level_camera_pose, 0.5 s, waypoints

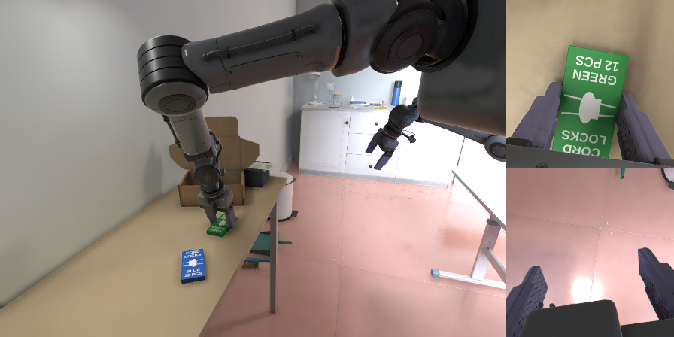R 497 376 1085, -23 90 36, -2 -37 93, 94. L -105 460 751, 11 95 28, 93 0 -36, 55. Base. Camera 478, -1 35 94, 100 2 0
R624594521477590536498463593094 L474615438511595528593500464055 B500500500

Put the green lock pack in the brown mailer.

L470601441500595530600502493051
